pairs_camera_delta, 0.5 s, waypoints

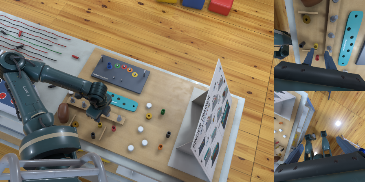R 115 392 812, -7 50 87, 31 83 -45, 110. L -154 106 1225, -6 49 87, 53 -73 44, 34. Base. Camera 1217, 7 -50 -87

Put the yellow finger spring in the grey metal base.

R: position x=+1 y=+0 z=+0 | L: position x=-2 y=+24 z=+10 rotation rx=-0.1 ry=-0.8 rz=+0.8 | base forward=+0 left=+0 turn_left=+0.0
